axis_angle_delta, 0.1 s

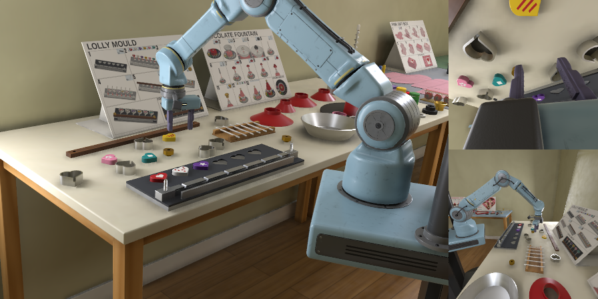R 624 -195 847, -1 0 -100, -77 -64 0, 50. Base. Camera 145 1149 1303, 22 -91 -34, -96 -26 7

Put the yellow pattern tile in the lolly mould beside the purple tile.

position: 3.2 -3.5 -0.6; rotation: -0.03 -0.02 -1.00 14.0
base: 0.0 0.0 0.0
